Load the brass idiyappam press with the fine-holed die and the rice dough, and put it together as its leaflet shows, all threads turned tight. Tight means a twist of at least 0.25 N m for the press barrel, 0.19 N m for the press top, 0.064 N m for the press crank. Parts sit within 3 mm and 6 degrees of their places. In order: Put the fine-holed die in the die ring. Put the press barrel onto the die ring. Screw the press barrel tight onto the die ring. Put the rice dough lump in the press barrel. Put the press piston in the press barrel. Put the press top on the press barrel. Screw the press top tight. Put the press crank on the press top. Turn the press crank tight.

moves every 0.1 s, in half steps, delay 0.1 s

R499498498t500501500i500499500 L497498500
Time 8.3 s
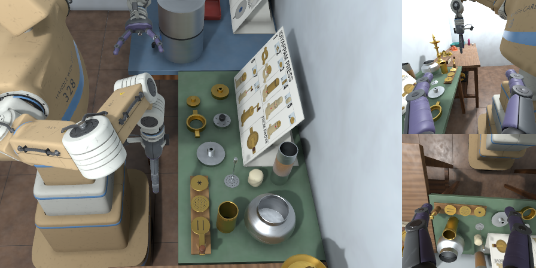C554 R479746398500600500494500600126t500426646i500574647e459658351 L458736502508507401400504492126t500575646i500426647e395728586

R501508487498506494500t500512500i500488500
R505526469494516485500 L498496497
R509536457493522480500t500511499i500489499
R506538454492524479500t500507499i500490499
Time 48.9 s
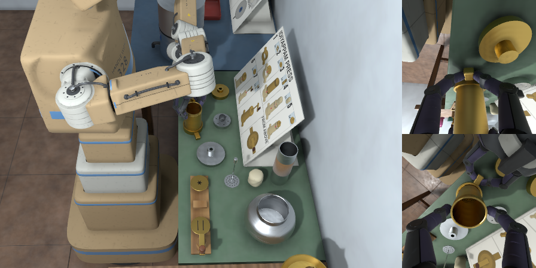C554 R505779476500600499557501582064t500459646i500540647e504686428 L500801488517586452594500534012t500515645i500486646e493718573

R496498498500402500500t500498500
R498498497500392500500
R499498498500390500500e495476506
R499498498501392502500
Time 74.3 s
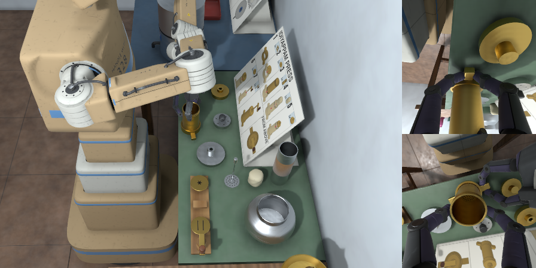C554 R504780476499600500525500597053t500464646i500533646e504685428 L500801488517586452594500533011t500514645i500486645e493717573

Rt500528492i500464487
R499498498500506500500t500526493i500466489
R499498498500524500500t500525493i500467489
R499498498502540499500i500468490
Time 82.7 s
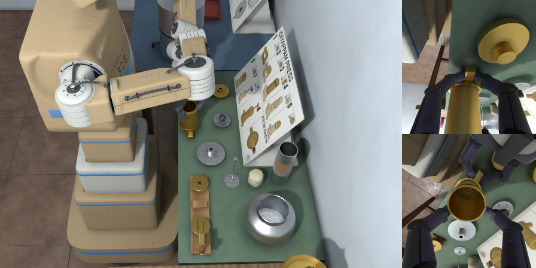C554 R504779475500600499579500561046t500465645i500528646e505689427 L500801489517586452594500533012t500515645i500487645e493717574

R496502508504526499500i500498500
R495502506502542499500t500507499e498502504
R493500505502532499500t500509499i500495499e500492507
R495498503t500512498i500489498e501496502
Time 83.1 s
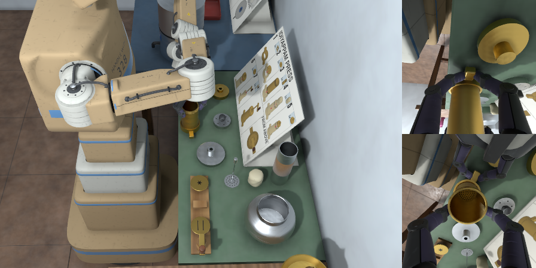C554 R504780475500600500588500547051t500463646i500531646e505690427 L500801489517586452594500533012t500515645i500487645e493717574

Rt500517496i500482495
Rt500517496i500481495
Rt500513498i500486497
R497498502501500502500t500504500i500495500
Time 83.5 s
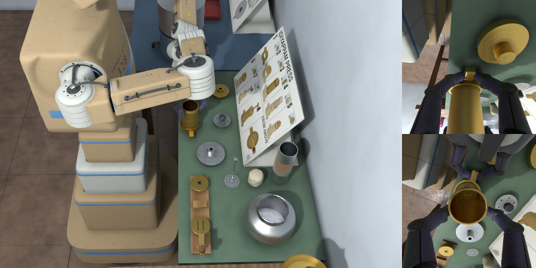C554 R504780475501600500590499543050t500465646i500531646e505689427 L500801489517586452594500533012t500515645i500487645e493717574

R497498502501496502500t500498500i500501500
R497498502502494499500t500496500i500503500
R497498502502488499500t500495500i500505500
R494498499500468500500t500493500i500510500
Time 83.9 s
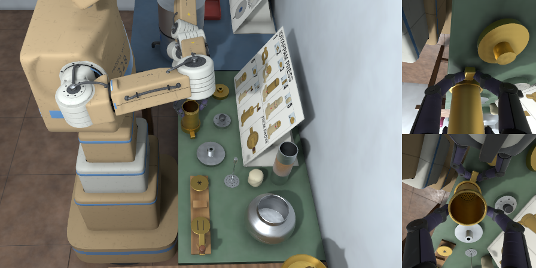C554 R504780476500600501588499547058t500460646i500535647e505689427 L500801489517586452594500533012t500514645i500486646e493717574

R496498498500446500500i500510500
R498496497500422500500t500499500i500506500
R498496497499408498500
R496498498499402498500e494474512
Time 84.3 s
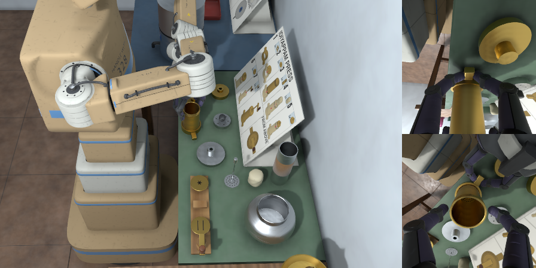C554 R503780476500600501564499577072t500455646i500543647e504687428 L500801488517586452594500534012t500514645i500486646e493717573

R496496498498406501500
R499496498500440500500
R499498498 Lt500475487i500532483
R498498497500498500500 Lt500474486i500533482
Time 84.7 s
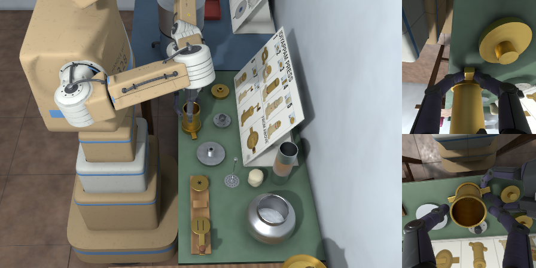C554 R503780476500600500506500600070t500457646i500543647e503682430 L500801488517586451594500534012t500514645i500486646e493717573

Lt500473485i500535480
Rt500506500i500494500
R499498498500504500500t500503500i500496500
R499498498500506500500t500512499i500482498
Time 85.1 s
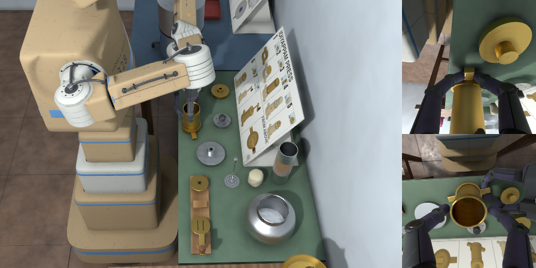C554 R503780476500600500506500600065t500459646i500541647e503682430 L500801488517586452594500534012t500514645i500486646e493717573

R498498497500506500500t500505500i500495500
R498498497500508500500t500499500i500495500
R498498497500518500500t500510498i500486497
R499498498500526500500t500521495i500469491
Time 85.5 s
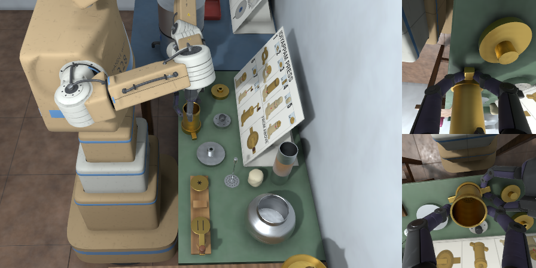C554 R503780476500600500513500599058t500462646i500536647e503683430 L500801488517586452594500534012t500514645i500486646e493717573

R499498498500518500500t500531491i500458484 Lt500475487i500532483
Lt500474486i500533482
Rt500531490 Lt500473485i500535480
R499496498t500529491i500461485
R499496498502506499500t500527492i500463487
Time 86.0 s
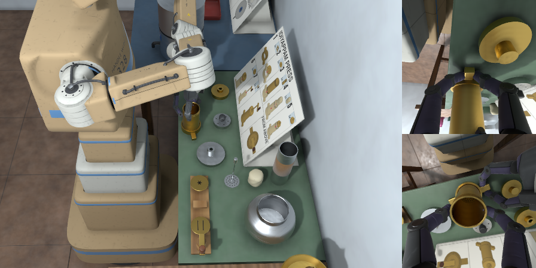C554 R503780476500600500523500597053t500464646i500533646e504684429 L500801488517586452594500533012t500514645i500486646e493717573

R499496498502532499500
R499496498500554500500t500526493i500464488
R499496498500542500500
hold
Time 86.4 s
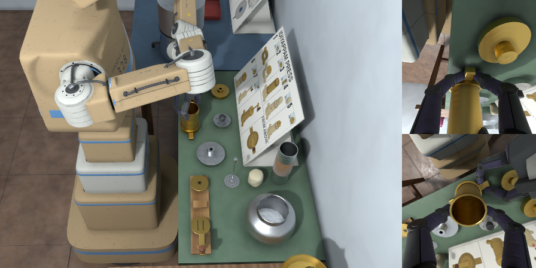C554 R503780476500600500545500589053t500464646i500533646e504685429 L500801488517586452594500533012t500515645i500487645e493717573

Rt500525493i500467488
Rt500524494i500468490
R496498501500506500500t500523495i500470491
R497498502500524500500t500522495i500471491
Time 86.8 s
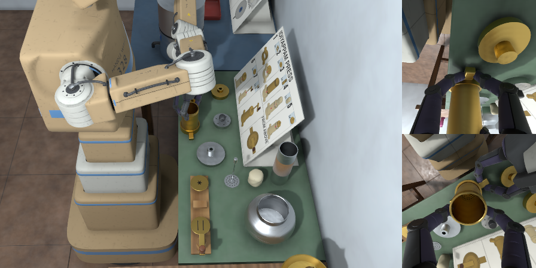C554 R503780476500600500549500587052t500464646i500532646e504686428 L500801489517586452594500533012t500515645i500487646e493717573

R497496502502538499500e502504499
R497498502502528499500t500522495i500473492
Rt500521495i500475493
R495498503501504502500t500519496i500480494
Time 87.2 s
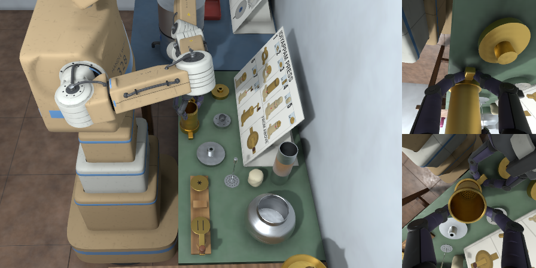C554 R504780475501600499564500577049t500464646i500530646e504686428 L500801489517586452594500533012t500515645i500487645e493717574

Rt500517497i500482496
Rt500515497i500484496
R495500503503504500500i500486497
R495500503503524500500t500514498
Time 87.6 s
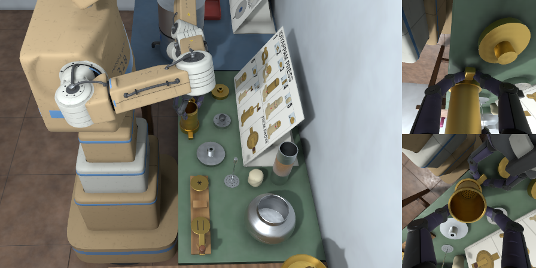C554 R504780475500600499565500576050t500464646i500530646e504686428 L500801489517586452594500533012t500515645i500487645e493717574

R493498505502542499500
R495500506502532499500t500513498i500487497
Rt500511498i500492498
R496502508503504500500t500508499i500497499
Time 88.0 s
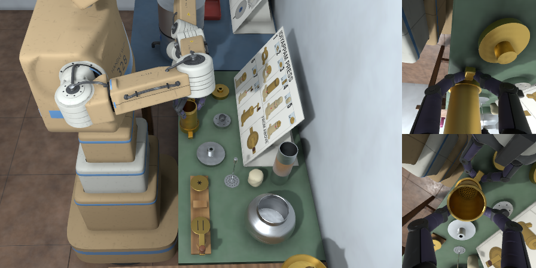C554 R504779475501600499578500562046t500465646i500528646e504687428 L500801489517586452594500533012t500515645i500486645e493717574

Rt500506499i500499500
R495500506503504500500t500504499i500501500
R495500506503520500500 Li500534481
R495500506502534499500t500507499i500495499
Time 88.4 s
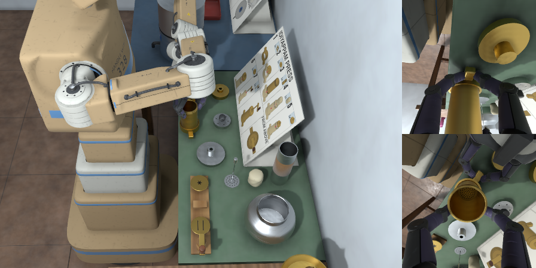C554 R504780475500600499581500559049t500464646i500530646e505688428 L500801489517586452594500533012t500515645i500487645e493717574

R495500503500526500500t500512498i500488498
Rt500518496i500478494
Rt500523494i500472491
Rt500522495i500473492
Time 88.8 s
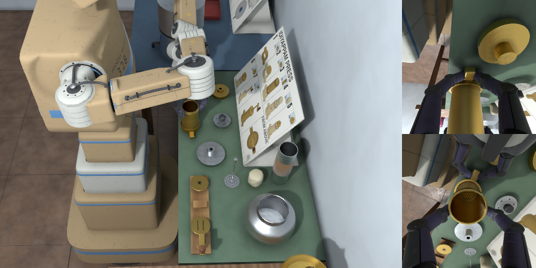C554 R503780475500600499588501547050t500465645i500531646e505689428 L500801489517586452594500533012t500515645i500487645e493717574

Rt500515497i500481495
R495498503503500500500t500505499i500493499
R495498503503496500500t500498500i500501500
R495498503502492499500t500497500i500503500
R495498503502488499500t500496500i500505500
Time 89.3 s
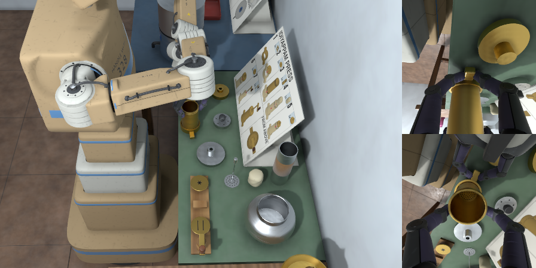C554 R503780475500600500587500550056t500461646i500534646e505689428 L500801489517586452594500533012t500515645i500486646e493717574

R496496501500470500500t500493500i500510500e499486506
R496496498500448500500t500492500i500510500
R498498497500428500500t500498500i500506500
R498498497500414500500
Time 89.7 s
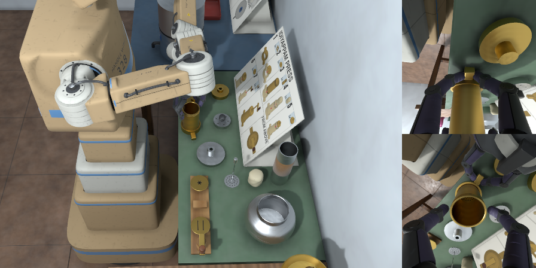C554 R503780476500600500568500573072t500454646i500543646e504687428 L500801488517586452594500533012t500514645i500486646e493717573

R496498498501408502500i500499500
R496498498500412503500e494478509
R499498498500446500500
R499496498500482500500
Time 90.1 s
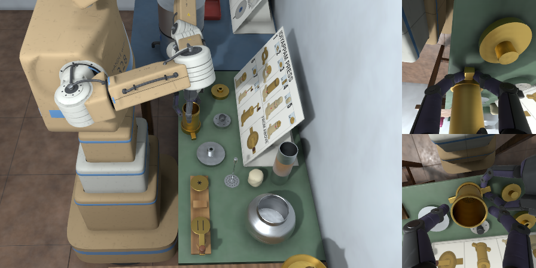C554 R503780476500600500508500600070t500457646i500543646e503682430 L500801488517586452594500534011t500514645i500486646e493717573

R498496497500498500500 Lt500475487i500531484
R498498497 Lt500474486i500533483
Lt500473485i500534481
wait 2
R499498498500504500500t500511500i500489500
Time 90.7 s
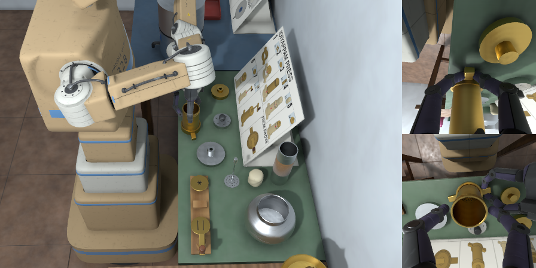C554 R503780476500600500507500600069t500457646i500543646e503682430 L500801488517586452594500533012t500514645i500486646e493717573

R499498498500506500500t500508500i500489499
R499498498500506500500t500504500i500496500
R498498497500508500500t500503500i500496500
R498496497500518500500t500515497i500480496
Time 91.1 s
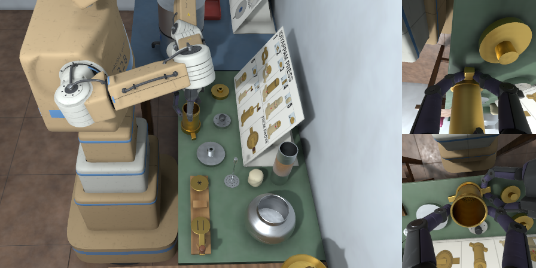C554 R503780476500600500511500599058t500463646i500537646e503683430 L500801488517586452594500533012t500514645i500486646e493717573

R498496497500526500500t500525494i500464489
R497498500502518499500t500529491i500458484
hold
R497496500500502500500t500530491i500460485
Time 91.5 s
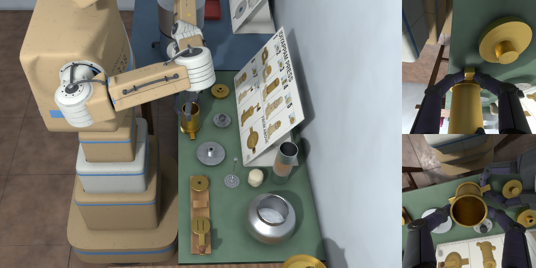C554 R503780476500600500524500597053t500465646i500534646e504683429 L500801488517586452594500533012t500514645i500486646e493717573

Rt500528491i500462486
Rt500527492i500463487
R499498498502506499500t500526493i500465488
R499498498502526499500
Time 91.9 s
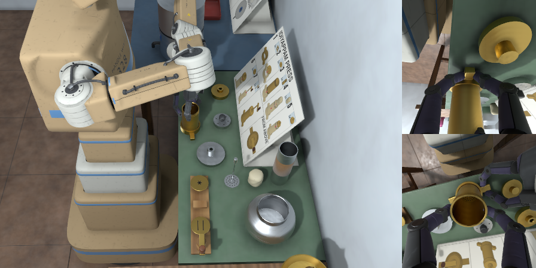C554 R503780476500600500524500597053t500465646i500534646e504683429 L500801488517586451594500533012t500514645i500486646e493717573

R500496500500544500500t500525493i500466489
R498498501500532500500
R498498501
hold
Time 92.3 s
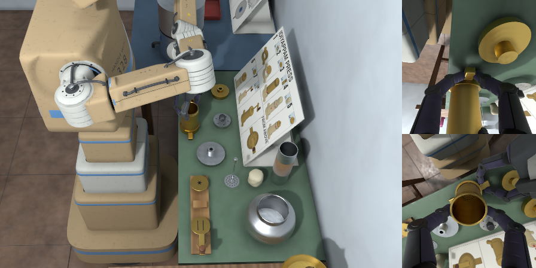C554 R503780475500600499543501590052t500465646i500533646e504685429 L500801488517586452594500533012t500515645i500486646e493717573

Rt500524494i500469490
R497498502500506500500t500523494i500470491
R497498502502522499500i500471491
R497498502503536500500t500522494
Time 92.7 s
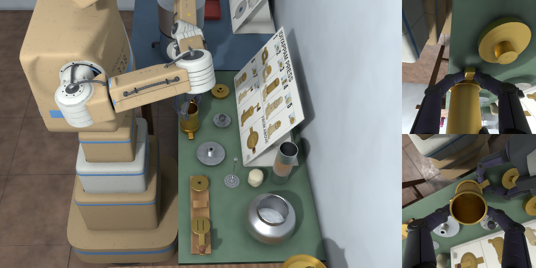C554 R503780475500600499545501589052t500465646i500533646e504685429 L500801488517586452594500533012t500515645i500486646e493717573

R497498502501528502500t500522495i500472492
Rt500521495i500474493
Rt500519496i500478494
Rt500518496i500481495
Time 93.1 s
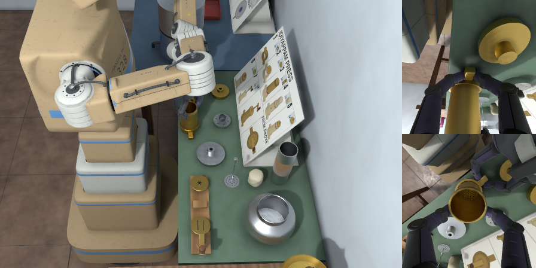C554 R503780475500600499560501580049t500465646i500530646e504686428 L500801489517586452594500533012t500515645i500486646e493717574

R495500503502504499500t500516497i500483496
R495500503502526499500t500515497i500484496
R493500505503544500500i500485496
R493500505503534500500t500514497i500487497e502504499
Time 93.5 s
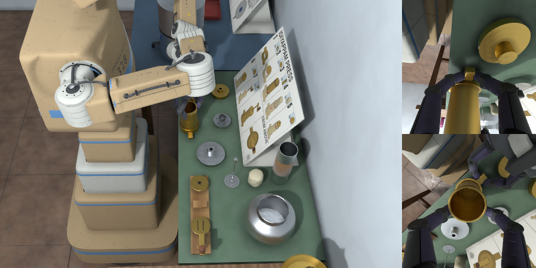C554 R503779475500600499569501572048t500465646i500529646e504687428 L500801489517586452594500533012t500515645i500486646e493717574

Rt500512498i500491498
R496502508t500509499i500495500
Rt500507499i500497500
R495502506503506500500t500506500i500499501
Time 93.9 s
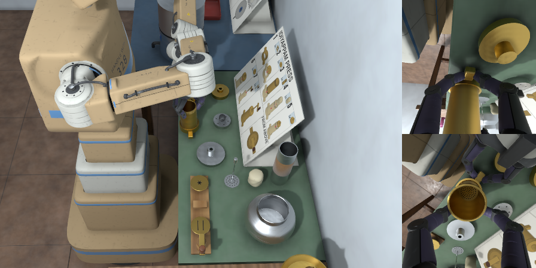C554 R503779475500600499576501565047t500465645i500529646e504687428 L500801489517586452594500533012t500515645i500486646e493717574

R495500506503526500500t500505500i500499500
R495500506502542499500i500499500
R496500505502532499500t500506499
Rt500510498i500492498
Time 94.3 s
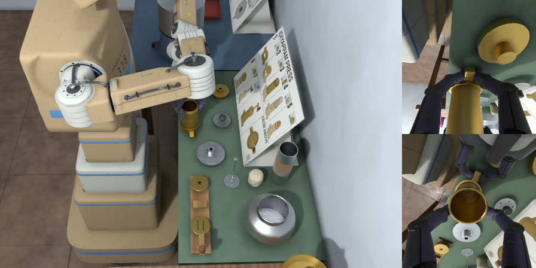C554 R503780475500600500588500548052t500464646i500533647e505689427 L500801489517586452594500533012t500515645i500486646e493717574

Rt500515497i500484496
Rt500519496i500477494
Rt500514497i500483496
Rt500504499i500494499
R497498502502498499500t500498500i500502500
R497498502500492500500t500496500i500504500
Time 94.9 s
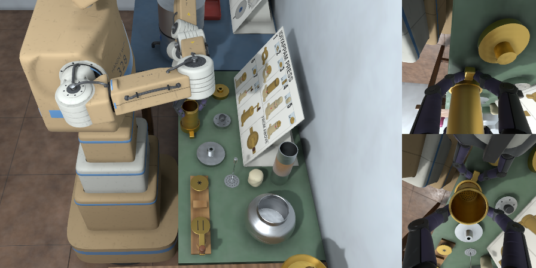C554 R503780475500600500588500547051t500465646i500532646e505689427 L500801489517586452594500533012t500515645i500486646e493717574

R497498502501486502500t500495500i500506500
R496498501500470500500t500491500i500510500
R498498497500454500500
R498498497500448500500t500497500i500506500
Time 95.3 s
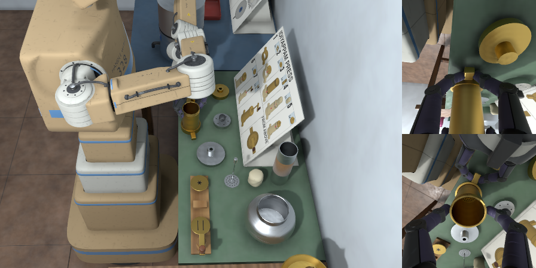C554 R503780476500600500578500562068t500456646i500541647e504688428 L500801489517586452594500533012t500514645i500486646e493717573

R498498497502450499500
R498496497502468499500
hold
hold
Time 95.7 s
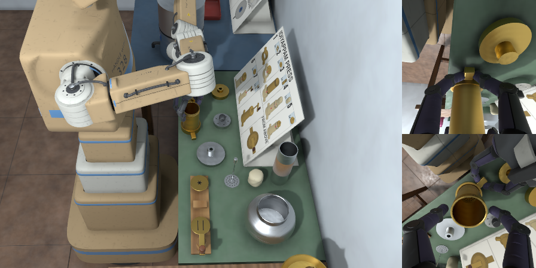C554 R503780476500600500557500582073t500455646i500544647e504686428 L500801488517586452594500533011t500514645i500486646e493717573

hold
R497516500
R497534500e498516511
R497538500e497520510
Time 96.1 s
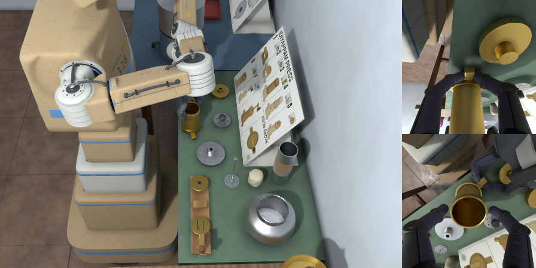C554 R503781476500600500557500582073t500455646i500544647e504688428 L500801488517586452594500534011t500514645i500486646e493717573

R494532499500500500500 Lt500475486i500531483
R496518498 Lt500479490i500526488
R499504498 Lt500477488i500530485
Lt500474486i500533482
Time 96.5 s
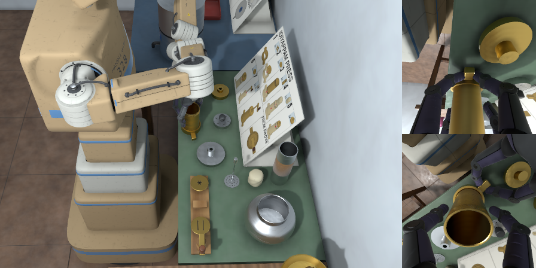C554 R502789476500600500557500582073t500455646i500544647e504692430 L500801488517586452594500533012t500514645i500486646e493717573

Lt500473485i500535480
Rt500506500i500494500 Lt500474485i500534481
Rt500512500i500488500 Lt500473484i500536479
Rt500512500i500488500
Rt500503500i500495500 Lt500475486i500533482
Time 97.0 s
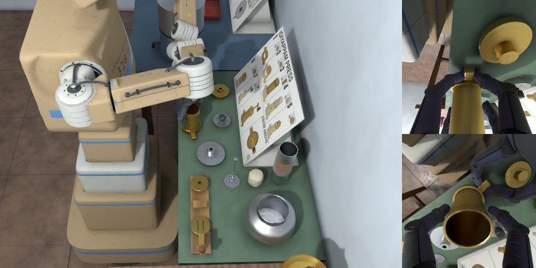C554 R503789476500600500557500582059t500462646i500537647e504692430 L500801488517586451594500534011t500514645i500486646e493717573

Rt500511498i500484497 Lt500479490i500527487
Rt500523494i500468490 Lt500481491i500524489
Rt500530490i500459484 Lt500479489i500528486
Lt500476487i500531483
Rt500532490i500457483 Lt500474485i500535480
Lt500472484i500536479
Lt500475486i500533482
R497496500500502500500 Lt500480490i500525488
R497496500500514500500 Li500526488
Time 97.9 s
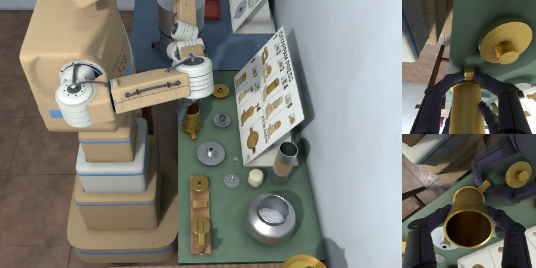C554 R502789476500600500557500582052t500465646i500534646e504692430 L500801488517586451594500534012t500514645i500486646e493717573

R497496500500524500500 Lt500477488i500529485
R499496498500518500500 Lt500475486i500533482
Lt500472484i500536479
hold
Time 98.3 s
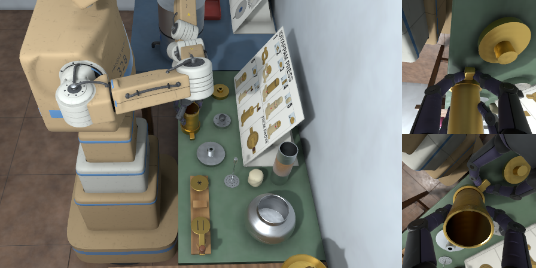C554 R502789476500600500565500576052t500465646i500534646e504693430 L500801488517586452594500533012t500515645i500486646e493717573

hold
R502496499499512498500
R502496499499520498500
R502496499500516500500
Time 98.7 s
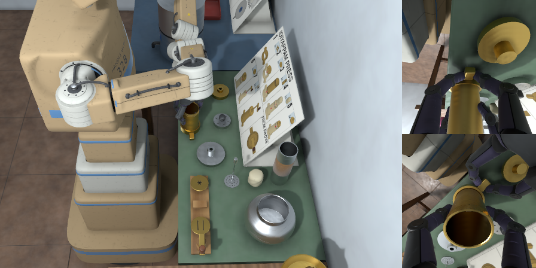C554 R502789476500600499570501572052t500465646i500534646e504693430 L500801489517586452594500533012t500515645i500487646e493717573

hold
R502498499502506499500
hold
hold
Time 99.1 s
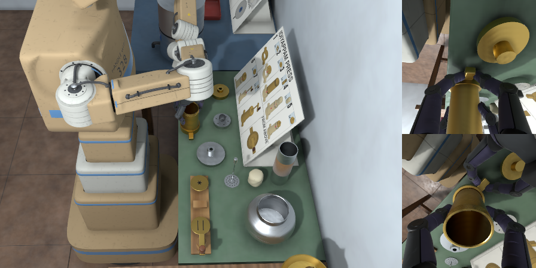C554 R502789476500600500571500570052t500465646i500534646e504693430 L500801489517586452594500533012t500515645i500487645e493717573

Rt500524493i500467489 Lt500478489i500528486
Rt500508499i500488498 L493498497t500492497i500510497
Rt500499500i500501500 L493496497t500501500i500499500
R502492499t500497500i500503500 L494492499t500503500i500497500
R500472497t500496500i500505500 L493478505t500504499i500495500
R499450498t500494500i500509500 L492460513500496500500t500505499i500492500
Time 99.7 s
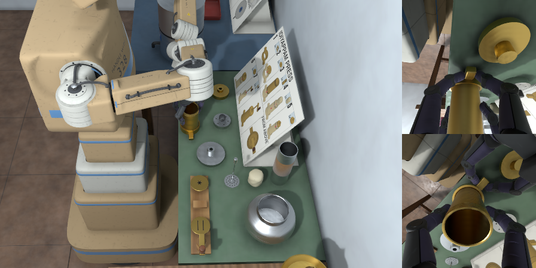C554 R502788476500600500572500569058t500461646i500536646e504692429 L500800489517586452594500533018t500519646i500485646e493716574

R497434500t500494500i500507500 L493450525502490503500t500504500
R498428497500498500500t500498500i500504500e499448491 L496446532507480507500t500502501i500496501
R509434489500492500500e496438488 L500454537515458514500
R525446477500482500500e496442481 L506464543518436519500
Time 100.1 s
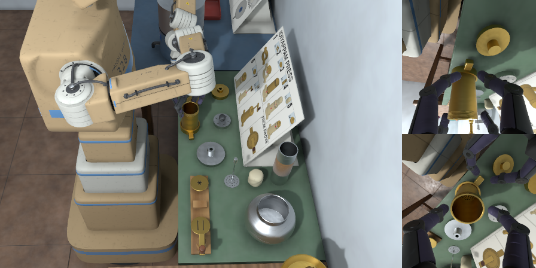C554 R503775476500600500572499569070t500455646i500542646e504684427 L499790494519587455591502541028t500523646i500478646e494709577

R553474457500462497500t500501500e504464460 L511476546520426518500
R577498440502446496500e509482444 L511488543521426512500
R587510433502440496500e511500443 L508506529515448507500
R592512429501436494500e509504444 L504520517510468503500
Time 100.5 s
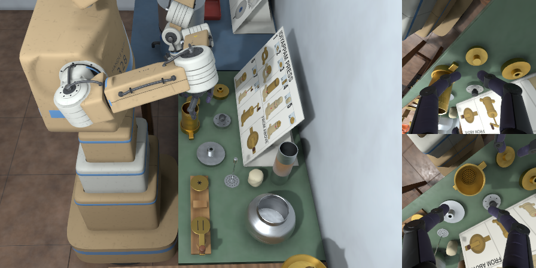C554 R516770466502600502546497589069t500457646i500542646e505675416 L501786505526595480555502583028t500523646i500478647e500699564

R589512432503434493500 L499516508
R588512427501432492500 L497504502
R577512423501436492500
R573514413500434490500
